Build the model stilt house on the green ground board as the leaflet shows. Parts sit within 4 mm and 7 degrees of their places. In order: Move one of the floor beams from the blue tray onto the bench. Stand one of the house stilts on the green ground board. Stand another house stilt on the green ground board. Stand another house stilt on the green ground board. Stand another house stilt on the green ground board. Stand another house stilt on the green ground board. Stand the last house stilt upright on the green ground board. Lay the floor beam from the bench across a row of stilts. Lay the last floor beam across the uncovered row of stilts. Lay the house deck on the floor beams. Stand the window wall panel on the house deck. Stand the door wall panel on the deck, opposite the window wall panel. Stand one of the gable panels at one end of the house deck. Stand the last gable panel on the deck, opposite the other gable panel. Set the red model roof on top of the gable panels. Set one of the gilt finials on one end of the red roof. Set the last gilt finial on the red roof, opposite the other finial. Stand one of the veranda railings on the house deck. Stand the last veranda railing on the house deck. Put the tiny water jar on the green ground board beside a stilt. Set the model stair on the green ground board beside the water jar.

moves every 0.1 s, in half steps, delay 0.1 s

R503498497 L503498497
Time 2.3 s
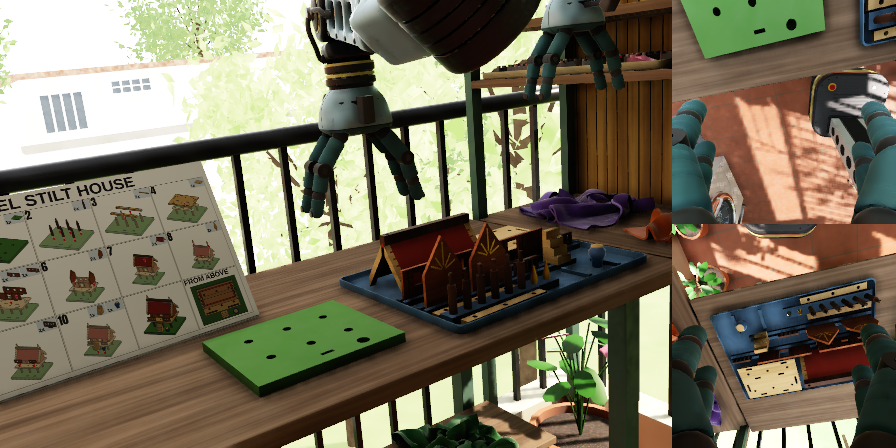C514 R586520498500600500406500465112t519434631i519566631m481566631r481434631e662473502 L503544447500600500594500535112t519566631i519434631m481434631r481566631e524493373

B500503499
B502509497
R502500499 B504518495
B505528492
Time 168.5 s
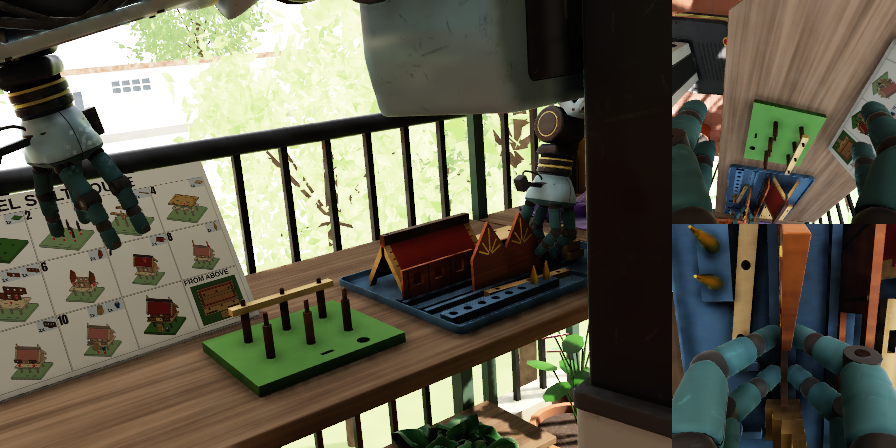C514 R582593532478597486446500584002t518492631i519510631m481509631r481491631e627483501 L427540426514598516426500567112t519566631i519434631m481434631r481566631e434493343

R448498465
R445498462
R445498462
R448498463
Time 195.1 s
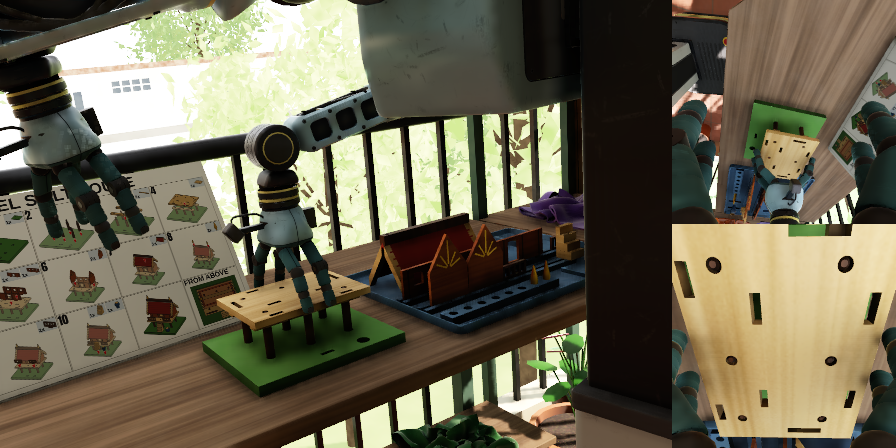C514 R474584479502600499445502584112t518422624i519578624m481578624r481422624e544508501 L427541426514598516426500567112t519566631i519434631m481434631r481566631e434493342

R503486500t500499499i500501499
R504470502
R507448502i500501500
R516430507t500511507i500490507m500488507r500511507
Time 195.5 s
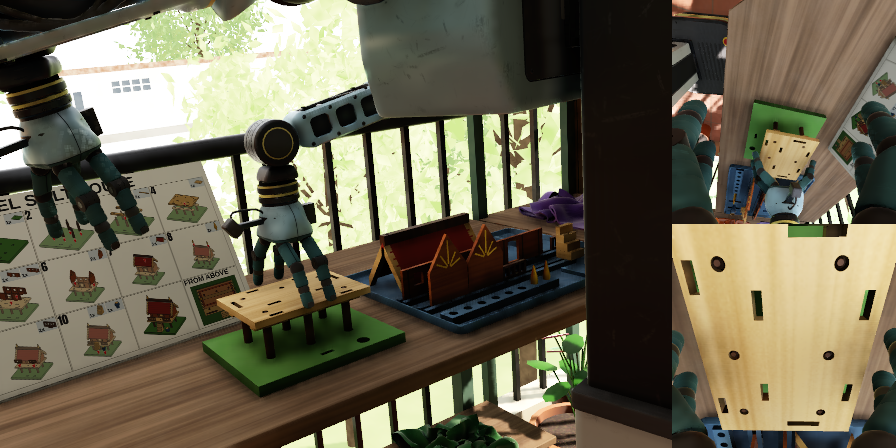C514 R474582479502600499445502584112t518421623i519579623m481579623r481421623e544508501 L427541426514598516426500567112t519566631i519434631m481434631r481566631e434493342

R530420517t500510507e528462537
R548420530t500510507i500488507m500488507r500512507
R568430545t500511504i500487504m500490504r500512504
R586448553500500500500t500513502i500488502m500490502r500512502
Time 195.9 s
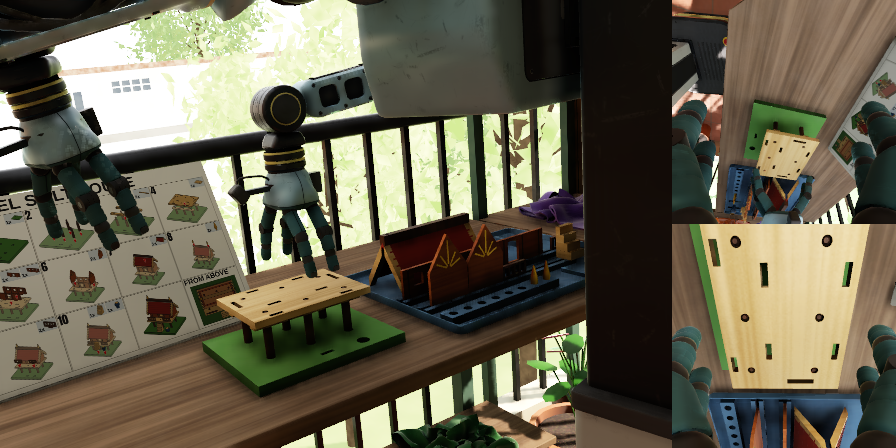C514 R478570482501600499445501584112t518432630i519569630m481568630r481432630e548503506 L427541426514598516426500567112t519566631i519434631m481434631r481566631e434493342

R597468560t500512501i500489501m500486501r500513501
R603484565t500511499i500488500m500487500r500512500
R605494566t500510500i500488500m500488500r500511500
R608498567t500511500i500489500m500489500r500511500e610480526
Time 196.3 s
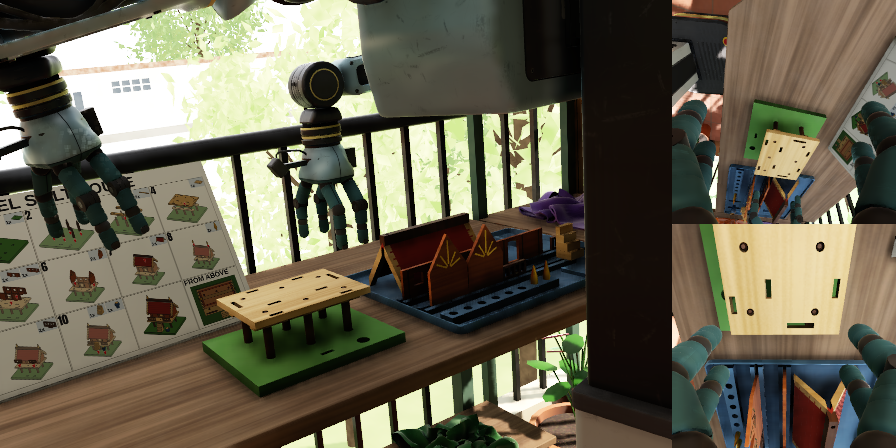C514 R493565491500600499445501583091t518447631i519554631m481553631r481447632e562499514 L427540426514598516426500567112t519566631i519434631m481434631r481566631e434493342

R608500567500502500500t500512500i500488500m500488500r500511500e612476519
R608500567t500511500i500488500m500488500r500511500e611474511
R608500567t500511500i500488500m500489500r500511500e612476503
R606500568t500512500i500488500m500488500r500511500e607472497
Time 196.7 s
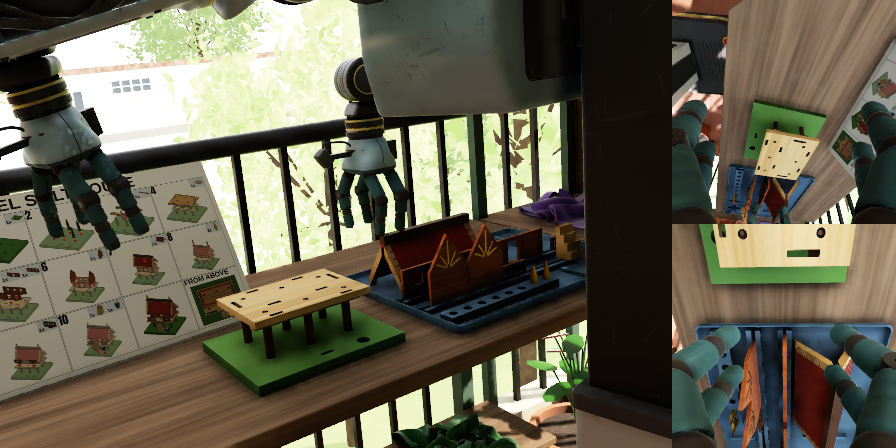C514 R509565501500600499446500584064t518461631i519541631m481540631r481459632e580496517 L427541426514598516426500567112t519566631i519434631m481434631r481566631e434493342

R605500566t500512500i500488500m500488500r500512500
R598500561502500499500t500512500i500488500m500488500r500512500
R587504555t500513500i500488500m500488500r500512500
R570514543t500512500i500487500m500487500r500513500
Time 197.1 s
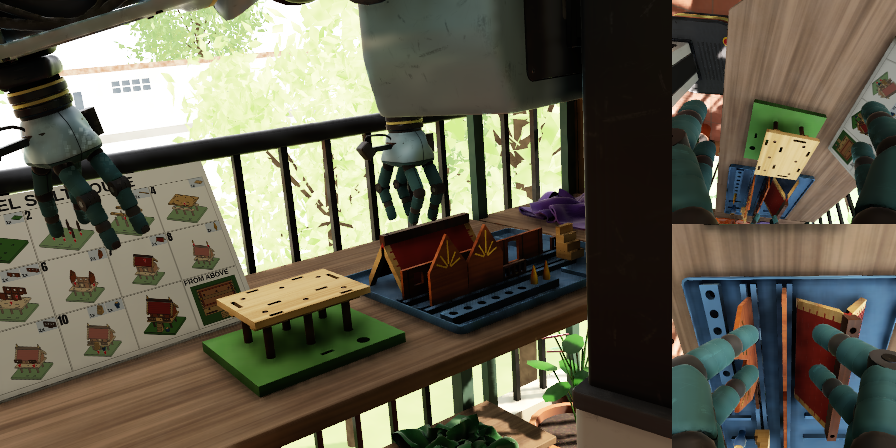C514 R525565512500600499446500584036t518475632i519527631m481527631r481472632e597491516 L427540426514598516426500567112t519566631i519434631m481434631r481566631e434493342

R551528530t500506500i500492500m500492500r500506500
R534544519500500500500t500504500i500494500m500494500r500507500
R518556509t500503499i500496499m500496499r500505499
R508562504t500507497i500490496m500490496r500511496
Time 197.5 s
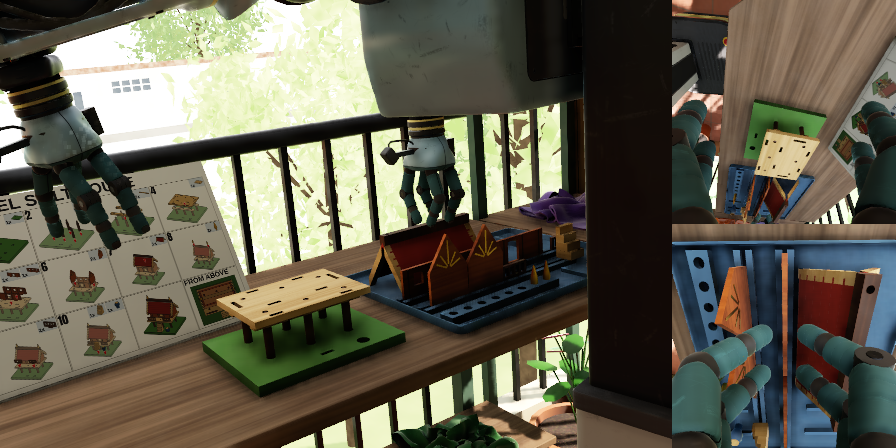C514 R533570517500600499446500584017t518484632i519517631m481517631r481482632e605490514 L427540426514598516426500567112t519566631i519434631m481434631r481566631e434493342

R503564500t500500499i500498500m500498500r500502500
R502558499t500498501
R502546499
R502530499
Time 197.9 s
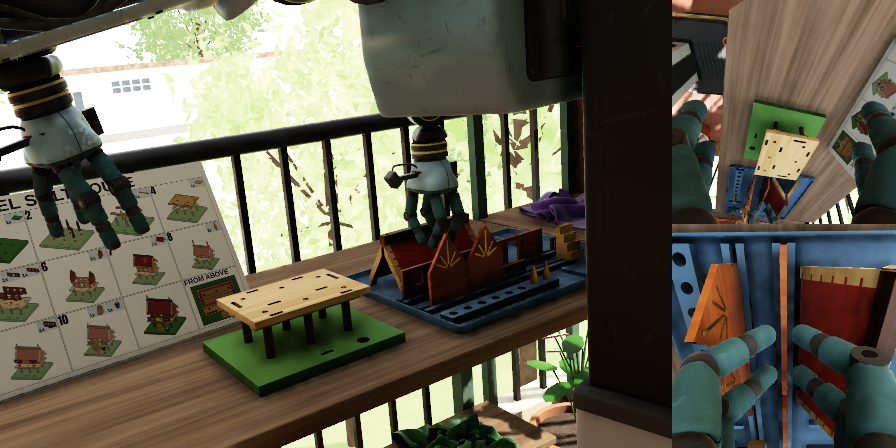C514 R533579517500600499446501584012t518486631i519514631m481514631r481486631e603493514 L427540426514598516426500567112t519566631i519434631m481434631r481566631e434493342

Rm500501500
hold
hold
hold
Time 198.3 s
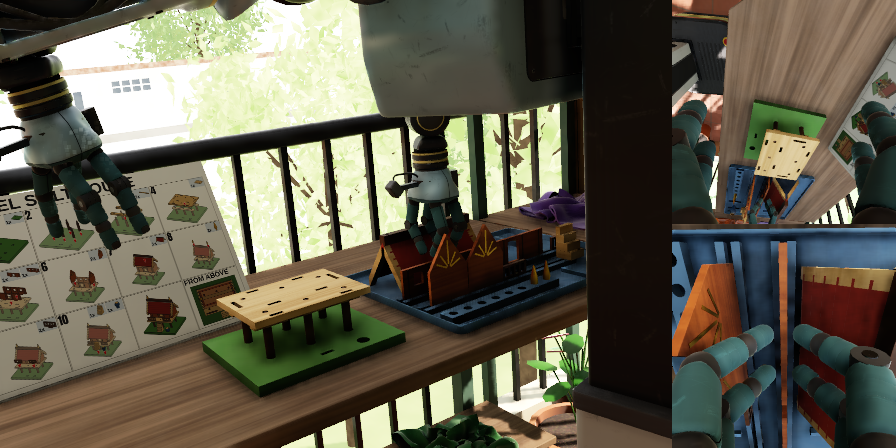C514 R533582517500600500446500584014t518485631i519515631m481515631r481485631e603495514 L427540426514598516426500567112t519566631i519434631m481434631r481566631e434493342

hold
hold
R500500497
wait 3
R502504499
R503512500503500500500
R503524500
R503534500
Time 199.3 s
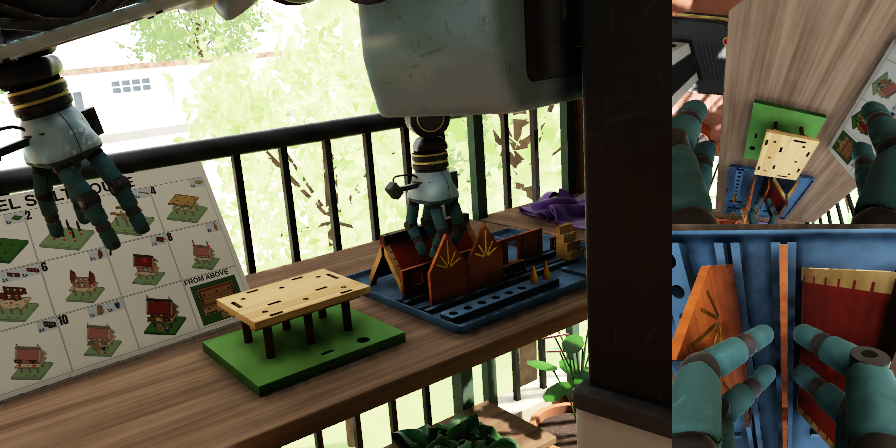C514 R533583517500600500446500584014t518485631i519515631m481515631r481485631e602495514 L427540426514598516426500567112t519566631i519434631m481434631r481566631e434493342

R503534500
R502528499
R502518499
hold
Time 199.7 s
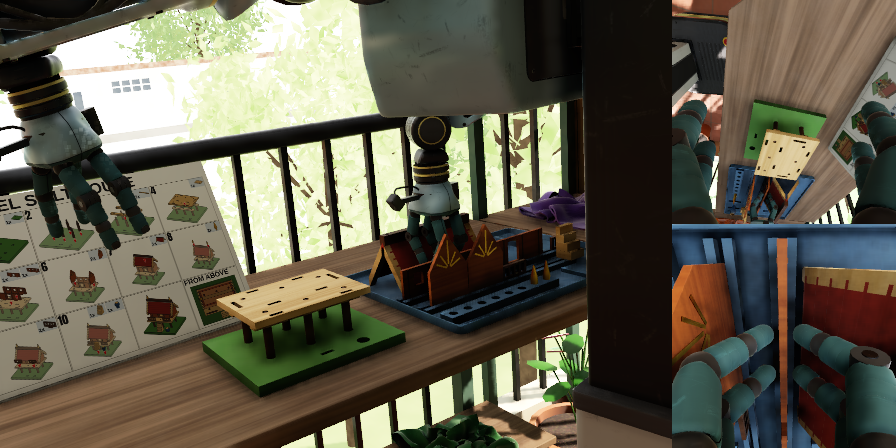C514 R533588517500600501446500584014t518485631i519515631m481515631r481485631e601497514 L427540426514598516426500567112t519566631i519434631m481434631r481566631e434493342

hold
Rt500506500i500495500m500495500r500506500
hold
Rt500506500i500495500m500495500r500506500
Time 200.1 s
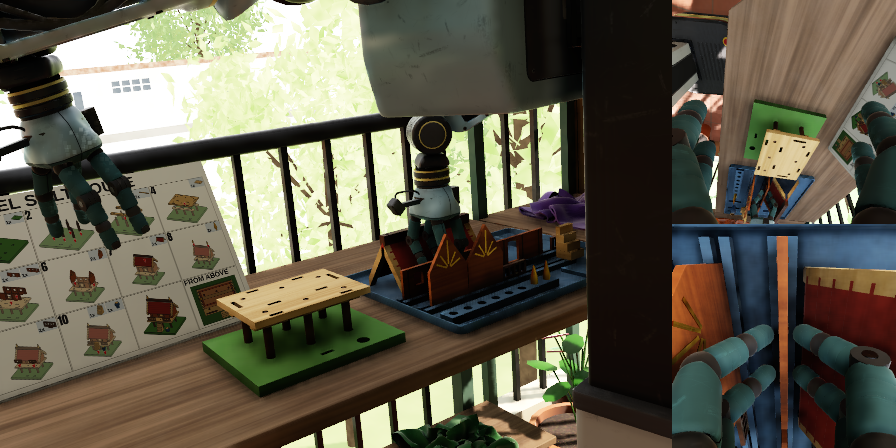C514 R533589517500600501446499584012t518486632i519514631m481514631r481486632e601498514 L427540426514598516426500567112t519566631i519434631m481434631r481566631e434493342

Rt500506500i500495500m500495500r500506500
Rt500502500i500499500m500495500r500506500
Rt500506497i500491496m500492496r500509496
Rt500511493i500482490m500483490r500517490
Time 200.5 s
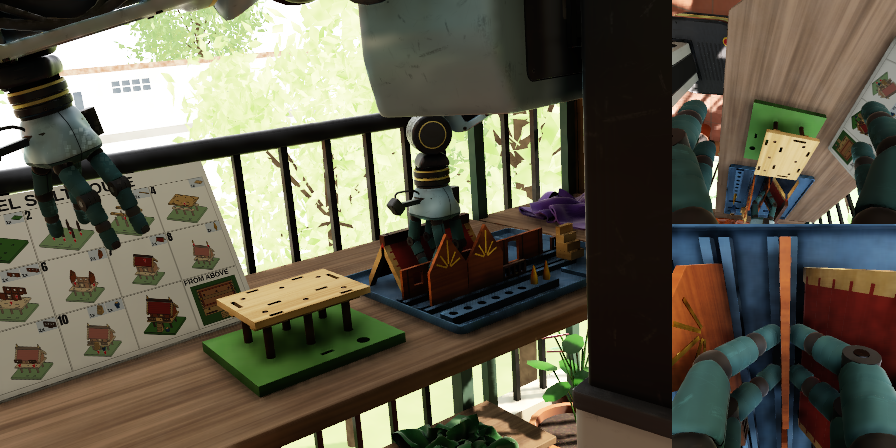C514 R533589517500600501446499584003t518491632i519511632m481510632r481491632e601498514 L427540426514598516426500567112t519566631i519434631m481434631r481566631e434493342

Rt500516491i500475486m500476486r500524485
Rr500523486
Ri500477487
Rt500514493
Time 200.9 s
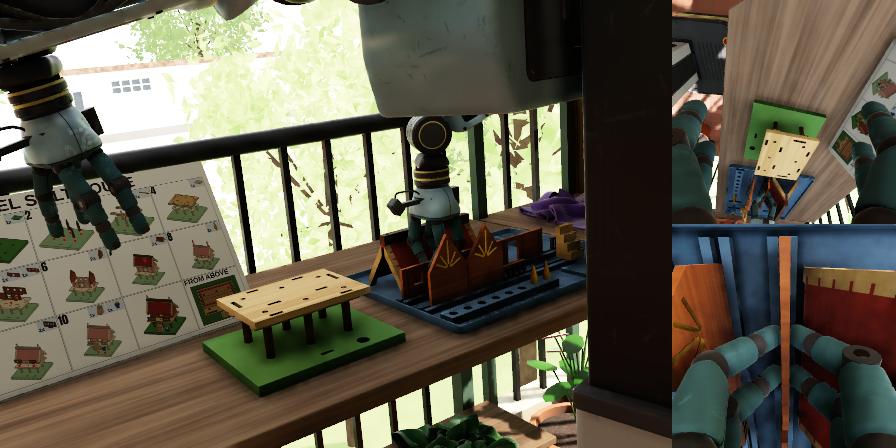C514 R533589517500600501446499584000t518493630i519509631m481509630r481493631e601498514 L427540426514598516426500567112t519566631i519434631m481434631r481566631e434493342

R502496499
R502486499
R499468498
R488438495
R471410487e498468510
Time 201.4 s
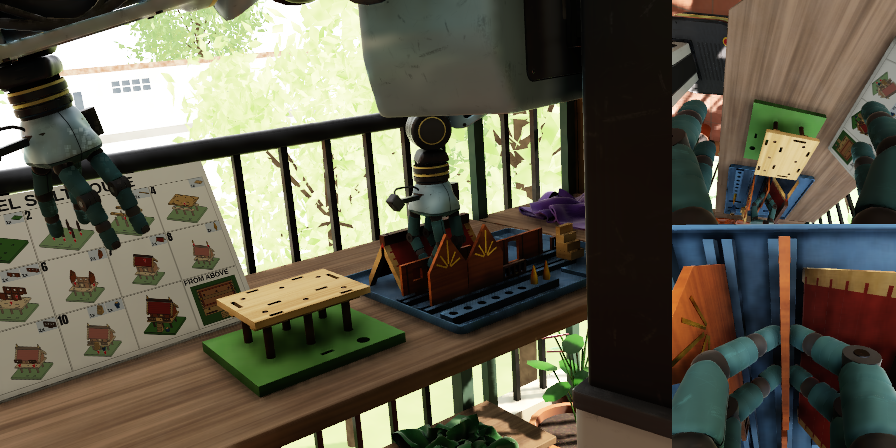C514 R533587517500600501446499584000t518493630i519509631m481509630r481493631e601497514 L427540426514598516426500567112t519566631i519434631m481434631r481566631e434493342

R444392476
R415390464
R387410451
R363436442
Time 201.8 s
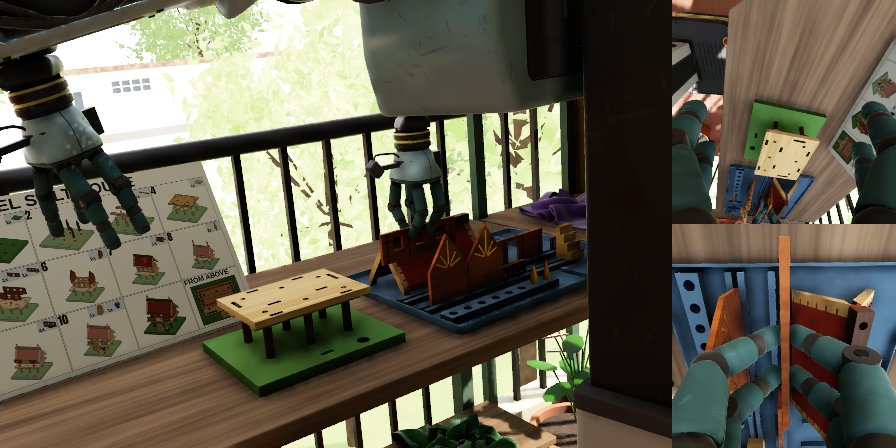C514 R523571514500600501446499584000t518493630i519509631m481509630r481493631e598493515 L427540426514598516426500567112t519566631i519434631m481434631r481566631e434493342

R349464438
R343482433e340520493
R341492432e337520477
R341496432e337516461
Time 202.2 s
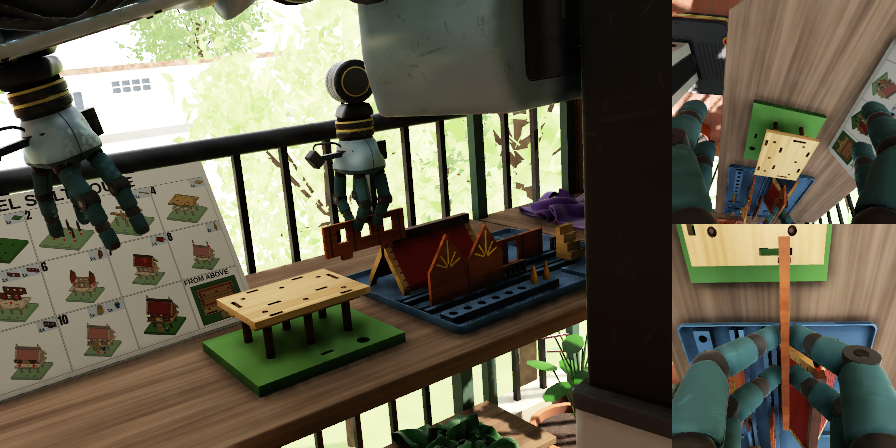C514 R500565505501600501446500584000t518493630i519509631m481509630r481493631e577496517 L427541426514598516426500567112t519566631i519434631m481434631r481566631e434493342

R348496434e346510449
R357498437500498503500
R381504448
R409510459
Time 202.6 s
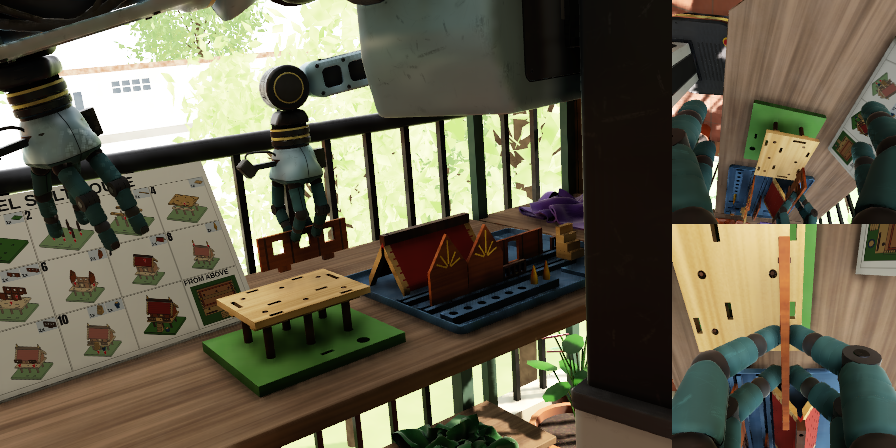C514 R476565495501600500445500584000t518493630i519509631m481509630r481493631e553498511 L427541426514598516426500567112t519566631i519434631m481434631r481566631e434493342

R441514473
R467518486
hold
hold
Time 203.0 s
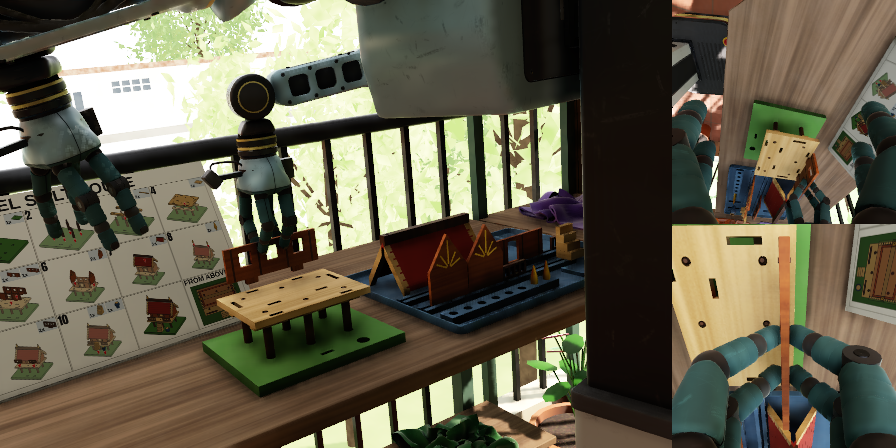C514 R466567490501600500445500584000t518493630i519509631m481509630r481493631e541499503 L427541426514598516426500567112t519566631i519434631m481434631r481566631e434493342

hold
hold
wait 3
R506500501
hold
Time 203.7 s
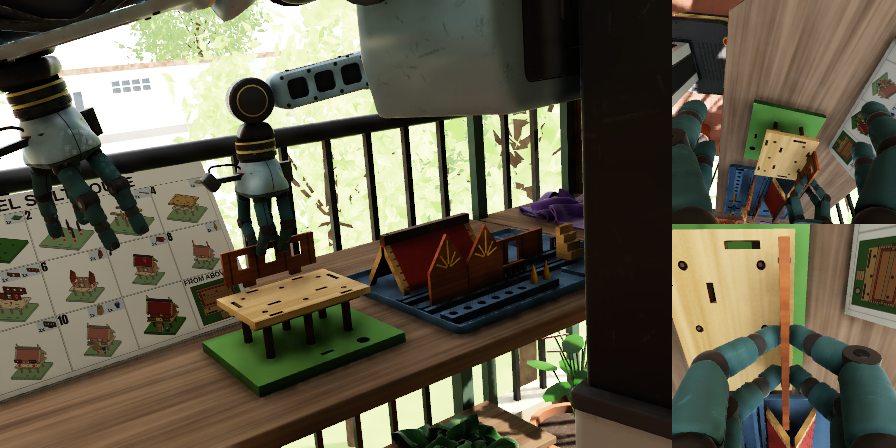C514 R466568490500600500445500583000t518493630i519509631m481509630r481493631e541500503 L427541426514598516426500567112t519566631i519434631m481434631r481566631e434493342

hold
R504498502
hold
hold
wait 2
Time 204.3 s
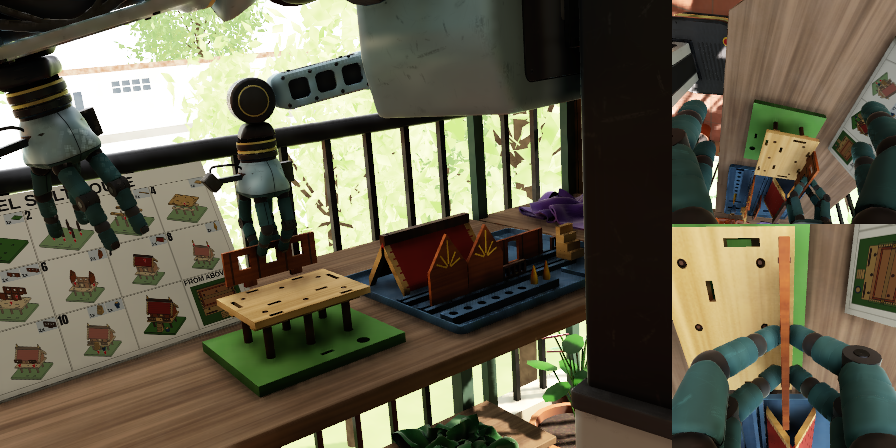C514 R466568490500600500445500583000t518493630i519509631m481509630r481493631e541500503 L427541426514598516426500567112t519566631i519434631m481434631r481566631e434493342

R503500497499502498500
hold
R505504496
R504508499499500498500
R504512499
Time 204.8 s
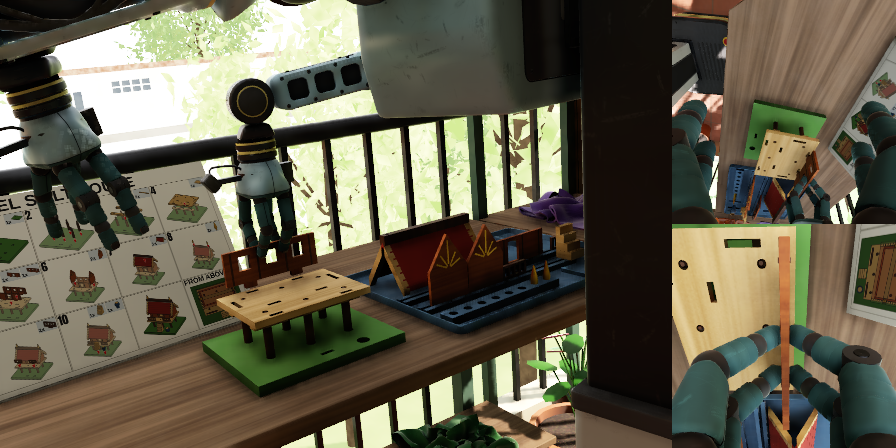C514 R466568490501600500446501584000t518493630i519509631m481509630r481493631e541500502 L427541426514598516426500567112t519566631i519434631m481434631r481566631e434493342

R503512500
R503512500
R503512500
R504512499
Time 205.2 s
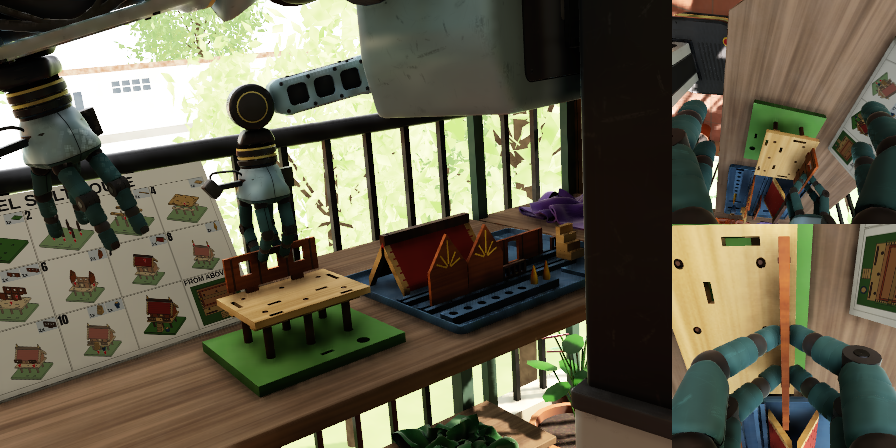C514 R466570490501600499446501584000t518493630i519509631m481509630r481493631e540501502 L427541426514598516426500567112t519566631i519434631m481434631r481566631e434493342

R504512499
hold
hold
hold
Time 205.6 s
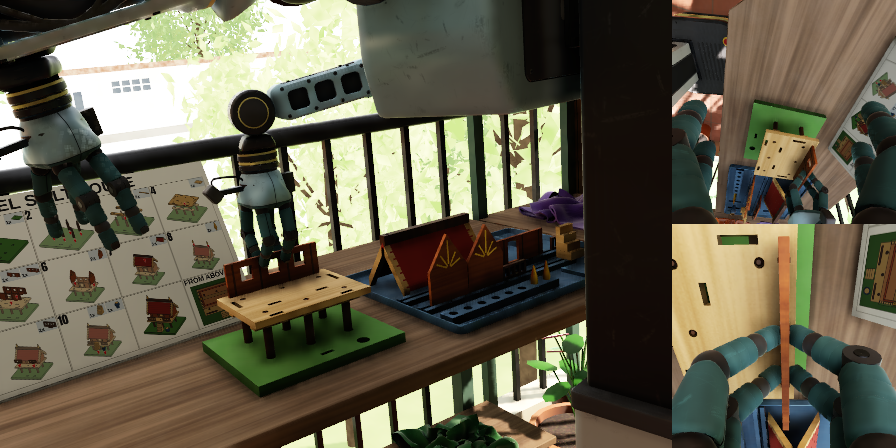C514 R466572490501600499445501584000t518493630i519509631m481509630r481493631e540502501 L427541426514598516426500567112t519566631i519434631m481434631r481566631e434493342

Rt500510496i500482491m500482491r500518491
Rt500503498i500494497m500494497r500506497
Rt500499500i500501500m500501500r500499500
Rt500497500i500503500m500503500r500497500
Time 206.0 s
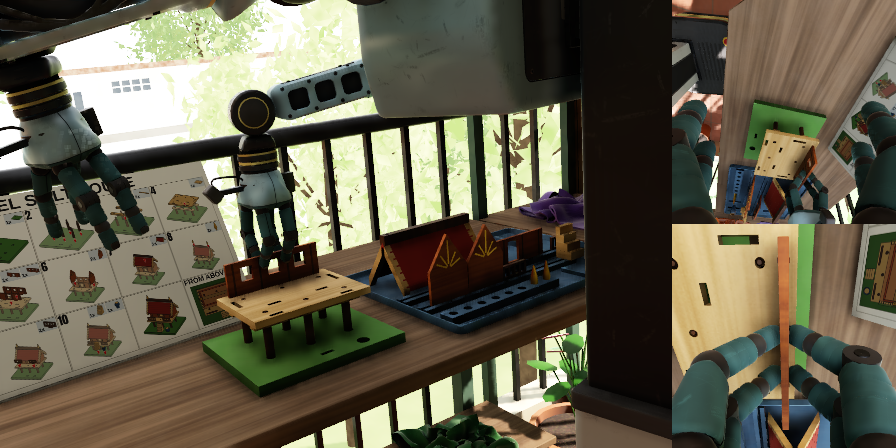C514 R466572490501600499445501584002t518492631i519509631m481509631r481492631e540502501 L427541426514598516426500567112t519566631i519434631m481434631r481566631e434493342

Rt500495500i500505500m500505500r500495500
Rt500496500
R502500499i500502500m500502500r500496500
Rt500498500i500501500m500501500
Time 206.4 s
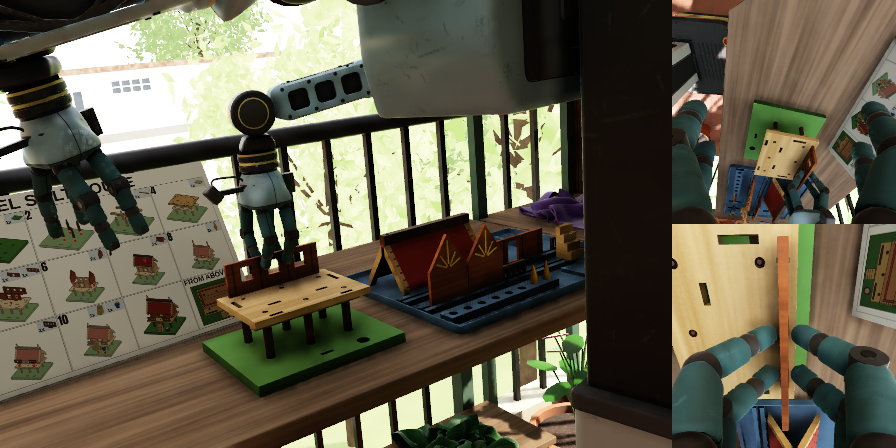C514 R466572490501600499445501584011t518487631i519514631m481514631r481487631e540502501 L427541426514598516426500567112t519566631i519434631m481434631r481566631e434493342

R503498500i500501500
R503486500
R506472501
R515448506
R529434513m500501500
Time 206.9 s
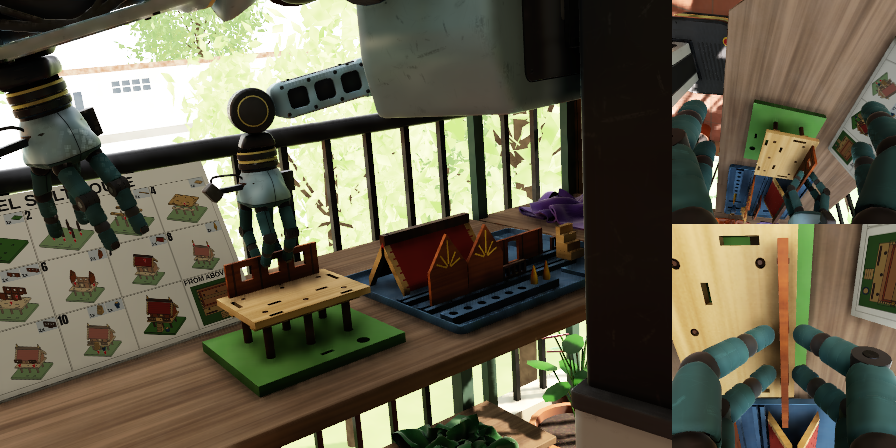C514 R466571490501600499445501584013t518485631i519515631m481514631r481486631e540501502 L427541426514598516426500567112t519566631i519434631m481434631r481566631e434493342

R556438526e550472544
R580454537e573474553
R609474552
R632488564
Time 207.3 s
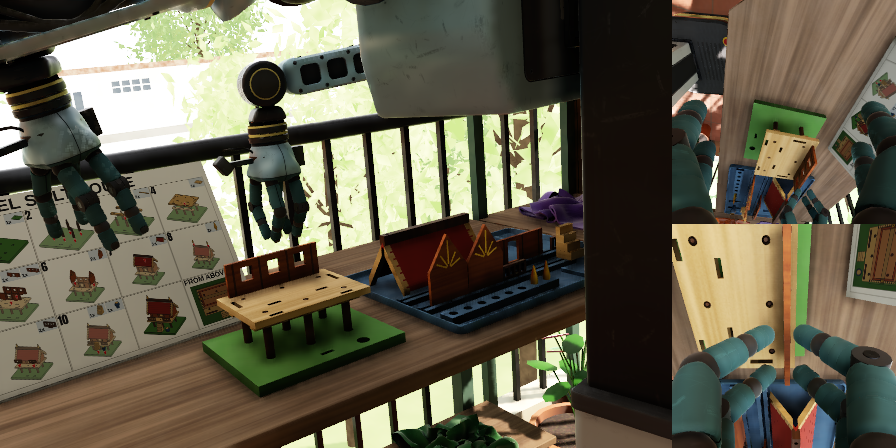C514 R473562493501600500445501584013t518485631i519515631m481515631r481486631e547497508 L427541426514598516426500567112t519566631i519434631m481434631r481566631e434493342

R647494570
R655498574
R658498574
R658500574e654474512
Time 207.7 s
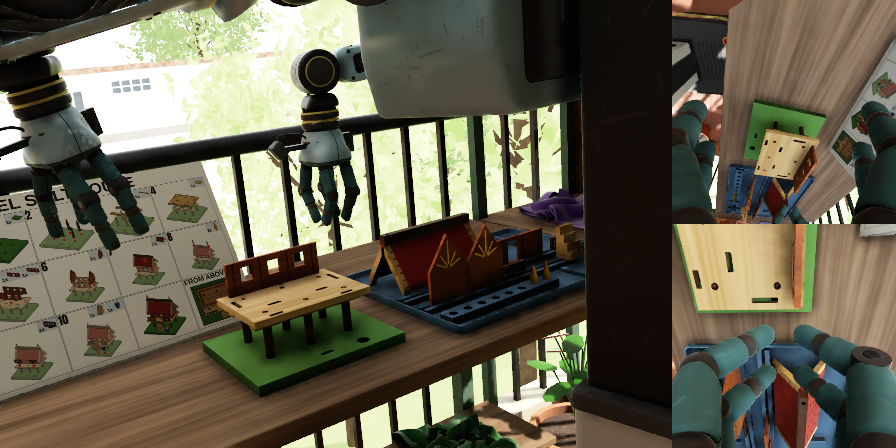C514 R493560504500600500445500584013t518485631i519515631m481515631r481486631e568495516 L427540426514598516426500567112t519566631i519434631m481434631r481566631e434493342

R658502574e653468500
R658502574500502500500e647464486
R658504574
R658508574
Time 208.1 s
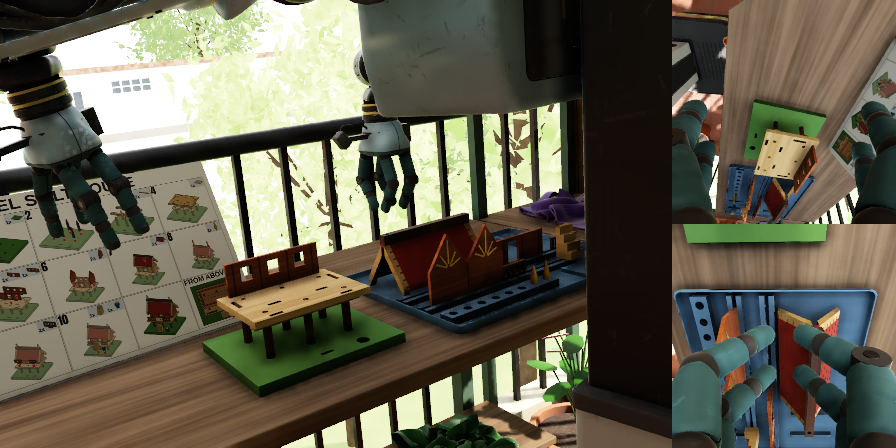C514 R517560515500600500445500584013t518485631i519515631m481515631r481486631e593491517 L427540426514598516426500567112t519566631i519434631m481434631r481566631e434493342

R656524575
R656544575
R655568574
R651584572
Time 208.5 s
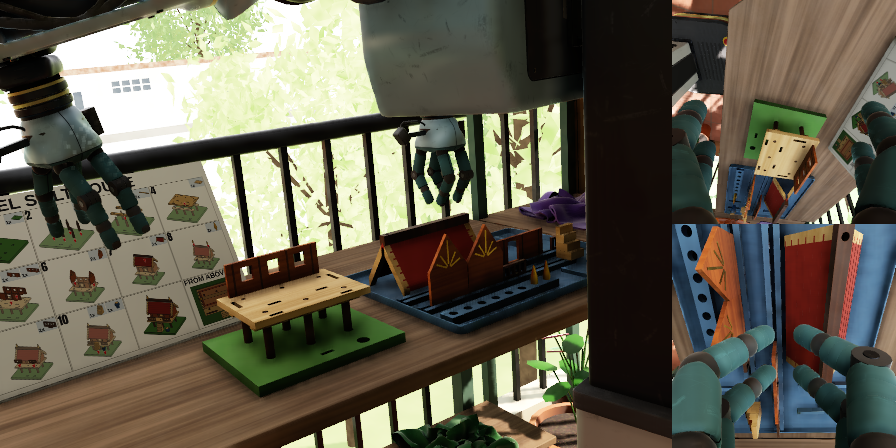C514 R541563527499600499446500584013t518485631i519515631m481515631r481486631e613486511 L427540426514598516426500567112t519566631i519434631m481434631r481566631e434493342

R638588565
R619582555
R591562541
R563542526
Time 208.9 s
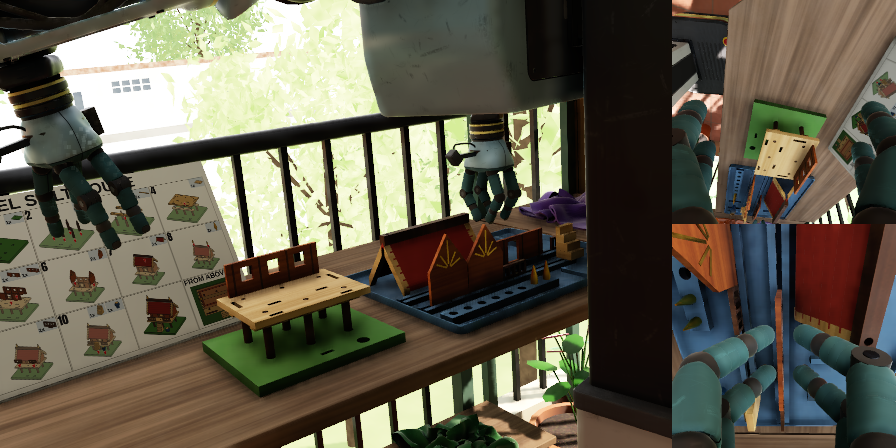C514 R563577538500600499446501584013t518485631i519515631m481515631r481486631e622484506 L427540426514598516426500567112t519566631i519434631m481434631r481566631e434493342

R537522516
hold
hold
hold
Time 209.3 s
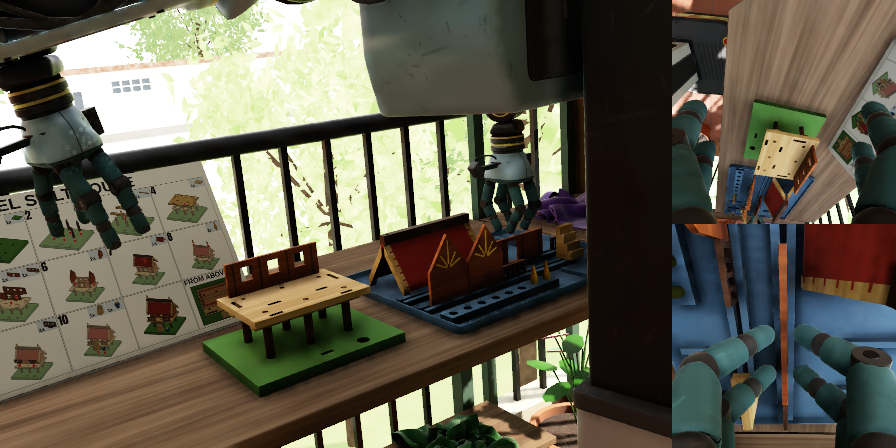C514 R571582542500600499446500584013t518485631i519515631m481515631r481486631e623484505 L427540426514598516426500567112t519566631i519434631m481434631r481566631e434493342

hold
R500498497
hold
R500502497
R500508497
R499518498
R499530498
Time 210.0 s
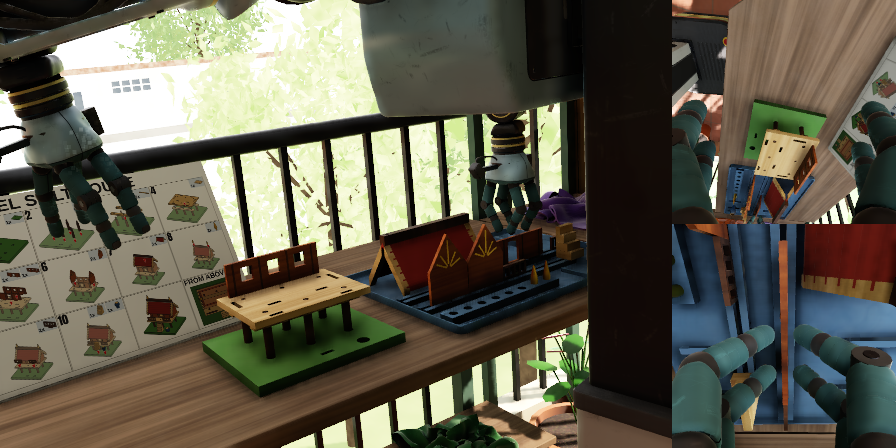C514 R571583541500600500446500584013t518485631i519515631m481515631r481486631e623485505 L427540426514598516426500567112t519566631i519434631m481434631r481566631e434493342

R499534498503500500500
R500532497
R502522499
hold
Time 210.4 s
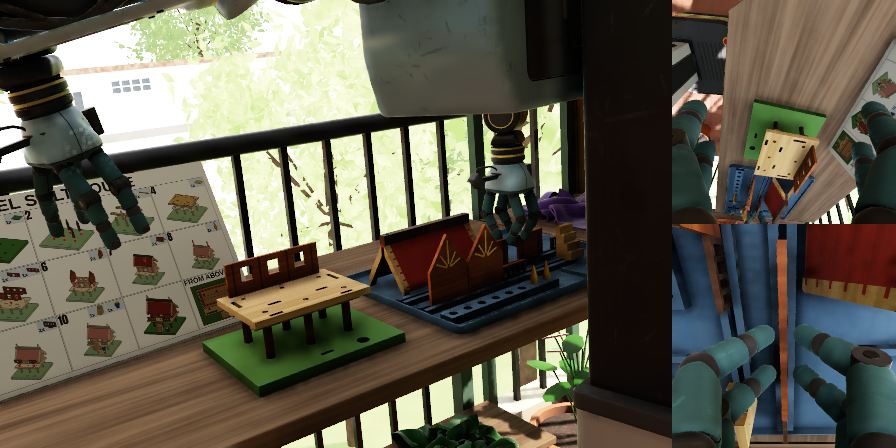C514 R571588541500600500446500584013t518485631i519515631m481515631r481486631e621487506 L427540426514598516426500567112t519566631i519434631m481434631r481566631e434493342

hold
hold
Rt500504500i500496500m500496500r500506499
hold
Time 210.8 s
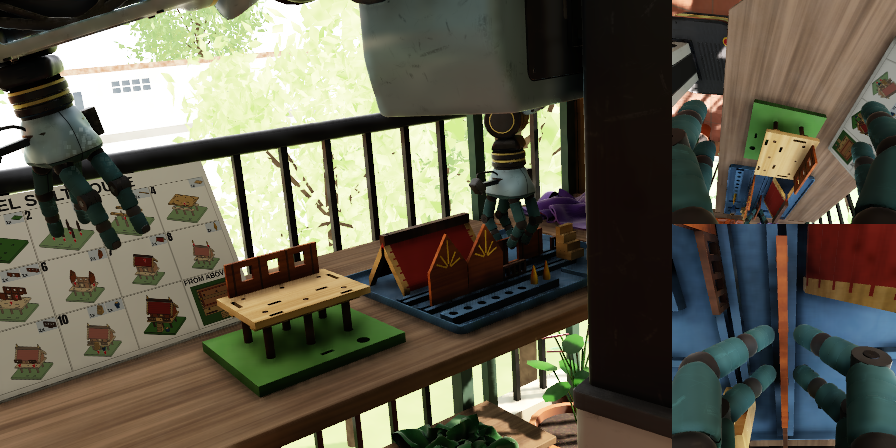C514 R571589542500600501446500584013t518485631i519515631m481515631r481486631e620487506 L427540426514598516426500567112t519566631i519434631m481434631r481566631e434493342

Rt500504500i500496500m500496500r500505500
Rt500504500i500496500m500496500r500504500
Rt500504500i500496500m500496500r500504500
Rt500504500i500498500m500498500r500499500
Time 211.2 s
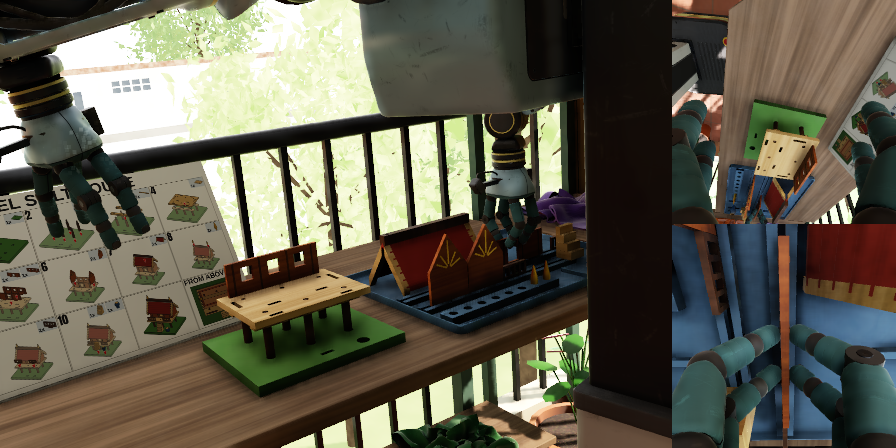C514 R571589542500600501446500584004t518490631i519511631m481511631r481491631e620487506 L427540426514598516426500567112t519566631i519434631m481434631r481566631e434493342

Rt500503499i500494498m500495498r500506498
Rt500508496i500485493m500486493r500515493
Rt500513492i500477487m500478488r500523487
Rt500514492i500477487m500477487r500523487
Rm500478488r500522487
hold
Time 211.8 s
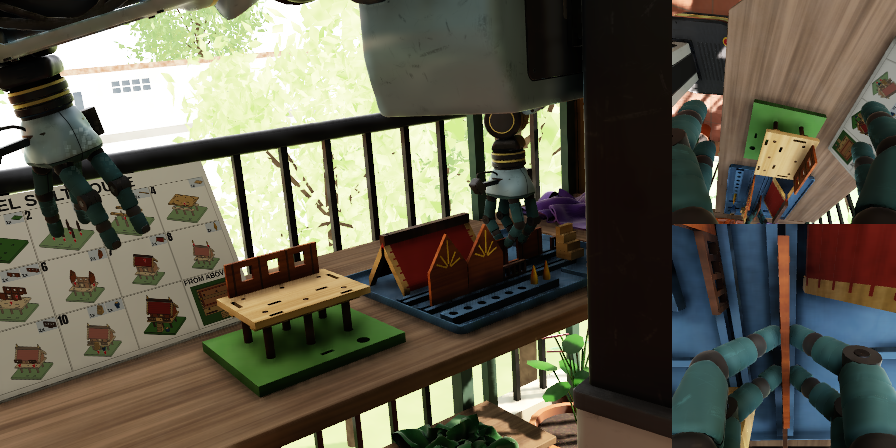C514 R571589542500600501446500584000t518493630i519509631m481509630r481493631e620487506 L427540426514598516426500567112t519566631i519434631m481434631r481566631e434493342

hold
Rt500513494
R500498497
R499498496
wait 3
R500486497
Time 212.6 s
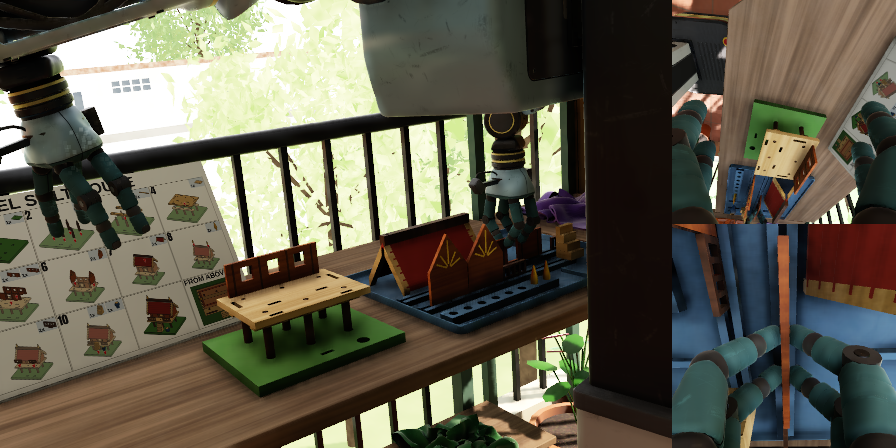C514 R571589541500600501446500584000t518493630i519509631m481509630r481493630e620487506 L427540426514598516426500567112t519566631i519434631m481434631r481566631e434493342

R497468497
R488434489
R474406478
R448390460
